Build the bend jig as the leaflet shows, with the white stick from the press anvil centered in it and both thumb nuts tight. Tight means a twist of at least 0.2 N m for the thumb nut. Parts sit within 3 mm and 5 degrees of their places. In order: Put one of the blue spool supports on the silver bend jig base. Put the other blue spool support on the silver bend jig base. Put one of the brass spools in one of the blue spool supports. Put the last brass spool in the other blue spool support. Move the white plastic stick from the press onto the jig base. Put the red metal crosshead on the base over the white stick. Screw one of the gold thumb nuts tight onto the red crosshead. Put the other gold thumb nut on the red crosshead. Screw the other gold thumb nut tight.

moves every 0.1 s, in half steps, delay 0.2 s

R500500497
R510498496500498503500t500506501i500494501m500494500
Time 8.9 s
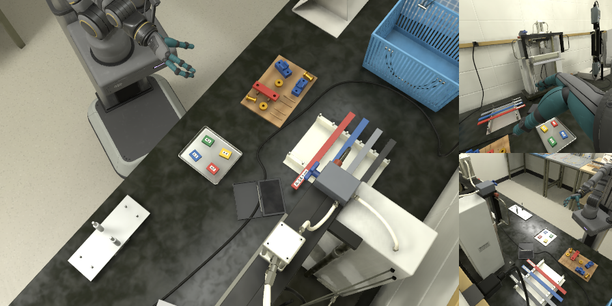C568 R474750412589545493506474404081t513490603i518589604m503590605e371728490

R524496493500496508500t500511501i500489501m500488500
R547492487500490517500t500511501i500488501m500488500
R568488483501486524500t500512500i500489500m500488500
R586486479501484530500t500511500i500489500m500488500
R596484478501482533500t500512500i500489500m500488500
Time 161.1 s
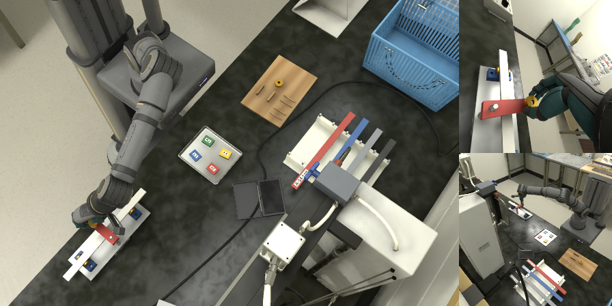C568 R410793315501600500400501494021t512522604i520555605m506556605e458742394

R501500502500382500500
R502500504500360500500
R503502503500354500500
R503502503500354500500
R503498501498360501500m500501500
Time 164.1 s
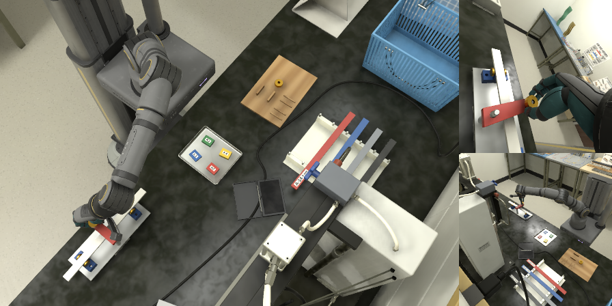C568 R410793315501600500400501500022t511522604i520556605m505556605e457743393

R502502504500360500500i501500500
R503502503500356500500i500499500
R503502501498356501500t500501500
R500496500498360501500t501500500
R500492500496366500500t500499500
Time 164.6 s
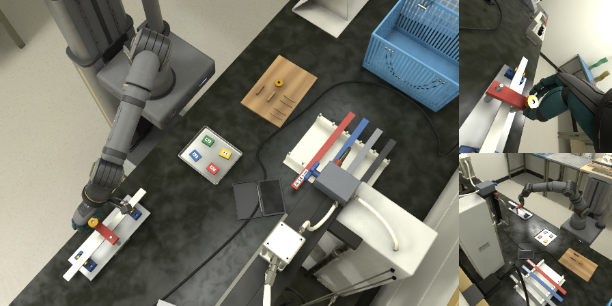C568 R410794315501600502424502435025t512521604i520558605m505558605e450729407

R497490499496364500500
R499490498495360498500
R500492496495354498500m500499499
R500492496494352496500t501501500i500501500m501500500
R501494497495382493500t501502500i500501500m501500500
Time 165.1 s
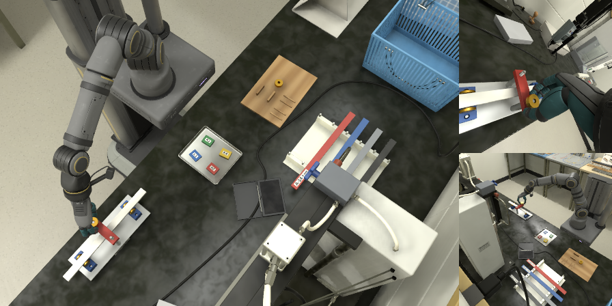C568 R410794316499600503508503400026t512520604i520558605m505558605e432725411

Rt501506499i500498500m501498500
R500498500498498496500t501511498i499495499m500496499
R500500500499562498500t501514496i499494498m500494498
R502500499500610500500i499495499
R503500501500634500500t501513496
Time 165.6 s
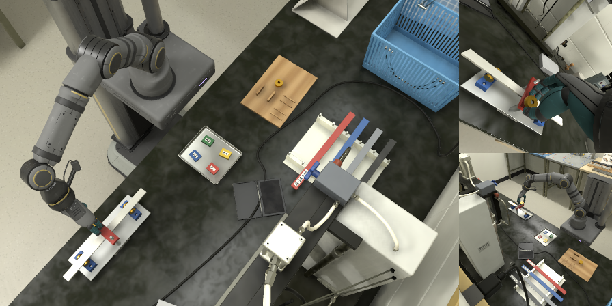C568 R410793315500600500569501427024t513521604i520558605m506557605e421732402

R503500501500642500500
R502500499498638501500t502512497i500495499m499495499
R504500498497636499500
R503500497496636502500
R501498497496640502500
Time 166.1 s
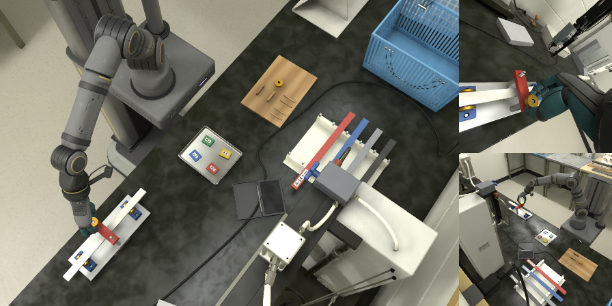C568 R410794316500600503492503400020t512524604i520557605m505557604e434725412

R500496496498646505500e610558441
R500496496499650507500
R500496496499650507500
R501496497499634507500t501507498i499497499m500497499
R502498499500594504500t500502500i499500500m500499500
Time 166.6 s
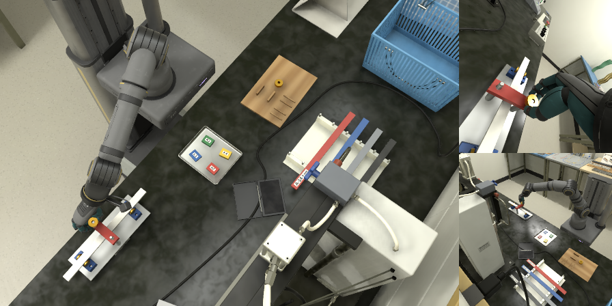C568 R410794315503600501414503448020t513524604i521556605m505556605e452731404

R502498499499536503500t501500500i500502500m500501500
R500498500501462502500t501499500i501502500m500502500
R500498500500406500500i501502500
R501500502500372500500i500501500
R502502504500358500500
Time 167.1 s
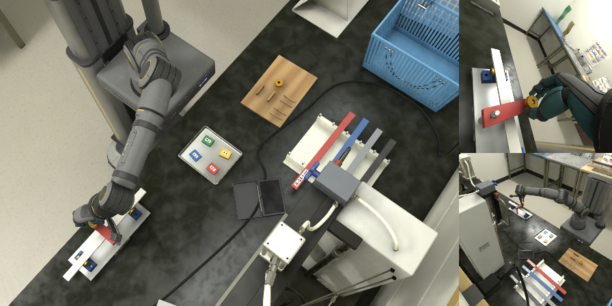C568 R410793315501600500400501497023t512522604i520557605m505557605e457742394

R503502503498354501500
R503500501498356501500t500502499
R500496500496362502500
R500492500494372500500
R499490498494404500500
